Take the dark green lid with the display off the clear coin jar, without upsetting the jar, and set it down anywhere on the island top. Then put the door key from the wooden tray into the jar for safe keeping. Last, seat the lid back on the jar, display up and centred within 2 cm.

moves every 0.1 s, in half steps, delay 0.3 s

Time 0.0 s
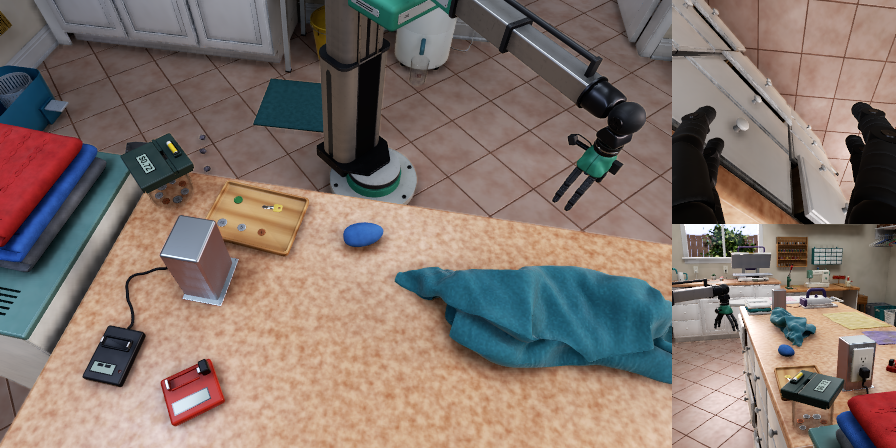C555 R666734445500600500576500565126t518426647i518574647m482574647r482426647e655673467

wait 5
R500494500
R500482500e500482500
R500464500e500468500
R500452500e500458500
R500444500e500456500
R500442500e500456500
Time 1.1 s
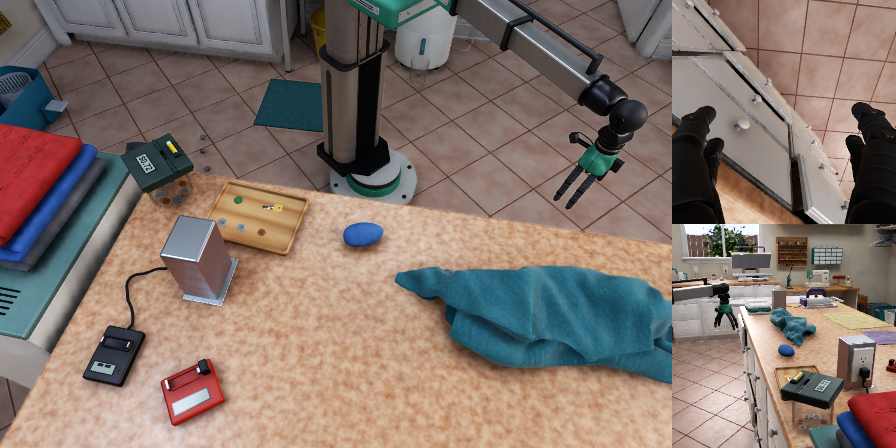C555 R666732445500600500576500565126t518426647i518574647m482574647r482426647e655671467

R500444500e500458500
R500454500e500458500
R500472500e500472500
hold
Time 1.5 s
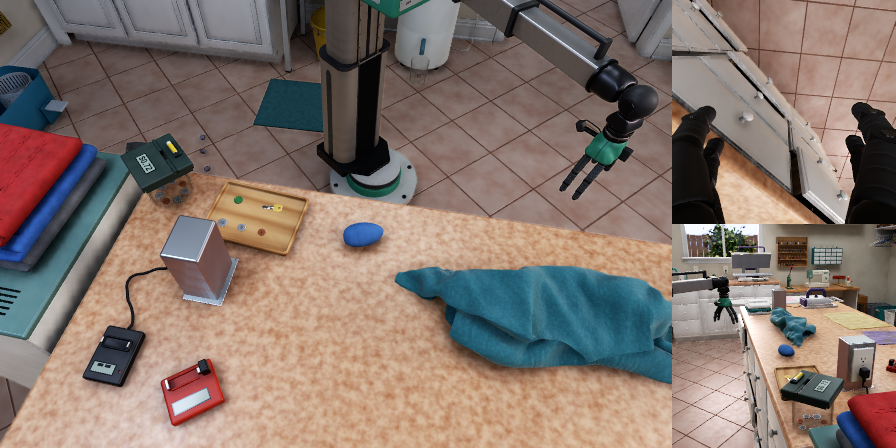C555 R666720445500600500576500565126t518426647i518574647m482574647r482426647e655659467

hold
hold
hold
R487500500499506498500
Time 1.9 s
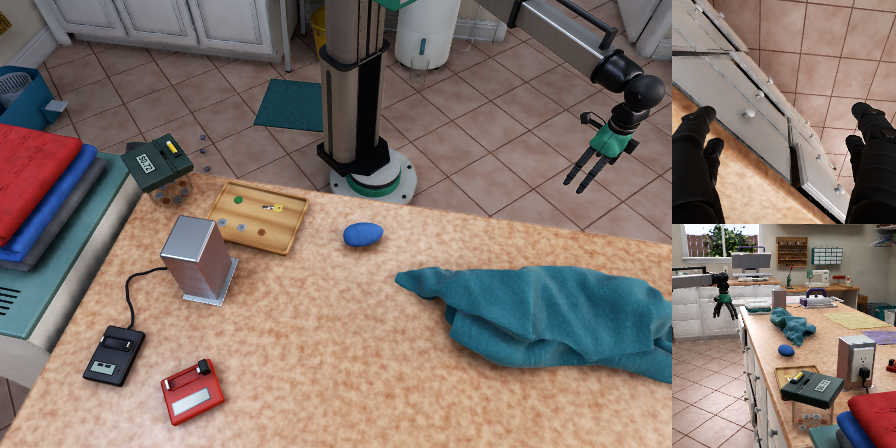C555 R666717445500600500576500565126t518426647i518574647m482574647r482426647e655655467

R470500501498514497500
R448498503498526497500
R428498503495536497500
R410500502492546493500
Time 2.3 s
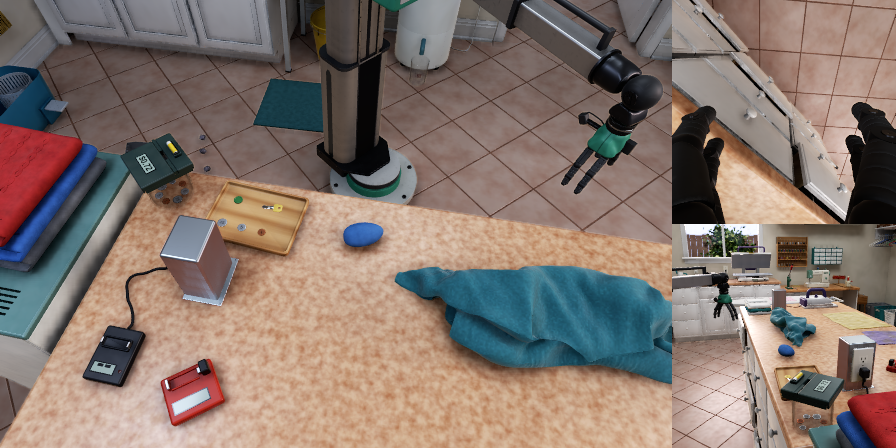C555 R663717445501600499579500561126t518426647i518574647m482574647r482426647e651655467

R398498504491552492500
R394498502493554491500
R393498503494554492500
R394498502494554492500
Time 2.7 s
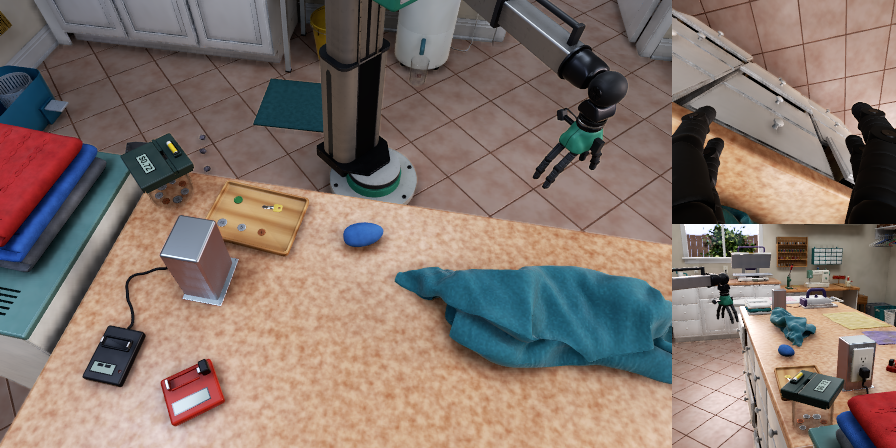C555 R647716445504600494593498536126t518426647i518574647m482574647r482426647e638655471

R396496504493554491500
R394496505493552491500
R394496505493552491500
R394494502491554489500
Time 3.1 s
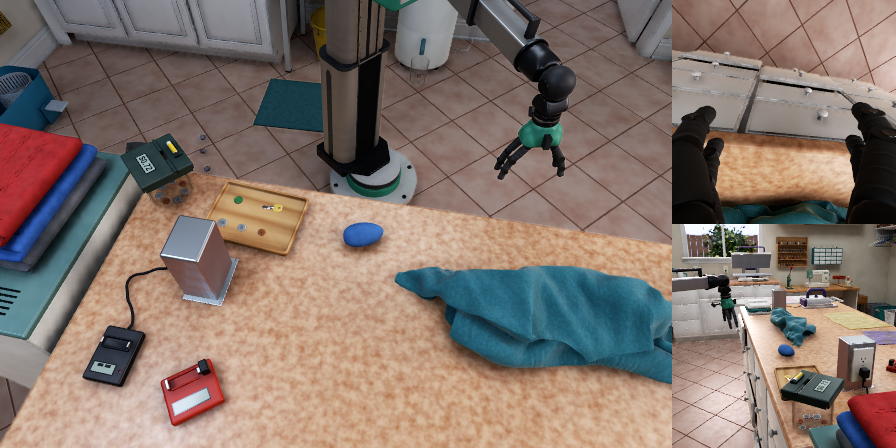C555 R621716446507599486599491490126t518426647i518574647m482574647r482426647e609655479

R394494502491554489500
R396494504493552491500
R396494504493552491500
R396494504491552489500
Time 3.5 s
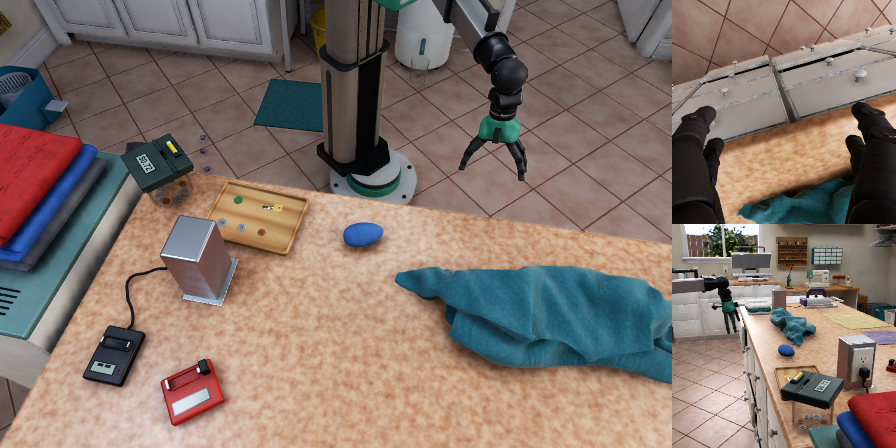C555 R601715447508597477589483457126t518426647i518574647m482574647r482426647e593655484

R396492504490552487500
R396492504490552487500
R397492502490552487500
R397492502490552487500
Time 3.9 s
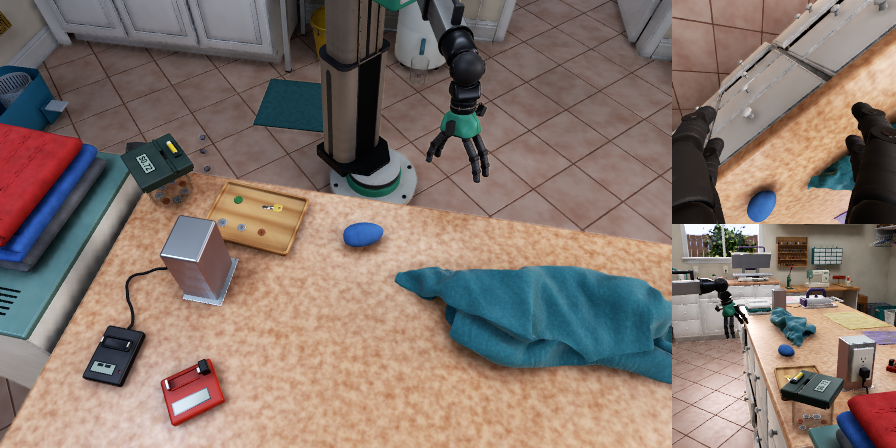C555 R577713448505595469563472427126t518426647i518574647m482574647r482426647e574655491

R396492504490550487500
R396490504489550486500
R396490504489550486500
R396490504489550486500
